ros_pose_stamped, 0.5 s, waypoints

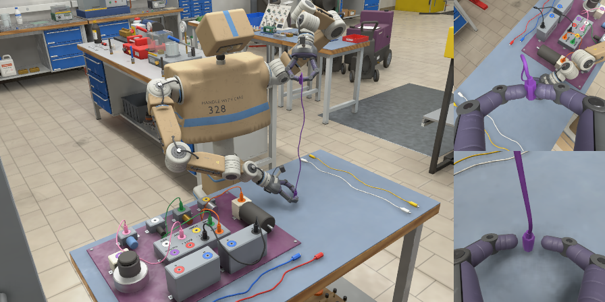R 418 124 15, 27 79 -55, 92 -38 -9, 26, tips 0 -22 130, 0 21 131. L 377 153 466, 48 -43 -76, -66 -75 0, 7, tips 0 14 130, 0 -10 130. Base. Camera 1564 -694 906, -82 37 -44, 43 90 -4
right_pose: {position: {x: 0.4175, y: 0.1245, z: 0.0151}, orientation: {x: -0.742, y: -0.472, z: -0.372, w: 0.296}}
right_gripper: {position: 0.0263}
right_thumb: {thumb_x: 0.0000, thumb_y: -0.0215, thumb_z: 0.1302}
right_index: {index_x: 0.0000, index_y: 0.0214, index_z: 0.1305}
left_pose: {position: {x: 0.3775, y: 0.1527, z: 0.4661}, orientation: {x: 0.878, y: -0.333, z: 0.322, w: 0.123}}
left_gripper: {position: 0.0073}
left_thumb: {thumb_x: 0.0000, thumb_y: 0.0136, thumb_z: 0.1298}
left_index: {index_x: 0.0000, index_y: -0.0103, index_z: 0.1304}
base: {forward: 0.0000, left: 0.0000, turn_left: 0.000}

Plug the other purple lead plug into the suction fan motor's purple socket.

right_pose: {position: {x: 0.4175, y: 0.1243, z: 0.0152}, orientation: {x: -0.743, y: -0.472, z: -0.372, w: 0.296}}
right_gripper: {position: 0.0124}
right_thumb: {thumb_x: 0.0000, thumb_y: -0.0152, thumb_z: 0.1303}
right_index: {index_x: 0.0000, index_y: 0.0127, index_z: 0.1305}
left_pose: {position: {x: 0.3773, y: 0.1529, z: 0.4661}, orientation: {x: 0.878, y: -0.333, z: 0.321, w: 0.123}}
left_gripper: {position: 0.0000}
left_thumb: {thumb_x: 0.0000, thumb_y: 0.0030, thumb_z: 0.1236}
left_index: {index_x: 0.0000, index_y: 0.0084, index_z: 0.1166}
base: {forward: 0.0000, left: 0.0001, turn_left: 0.000}
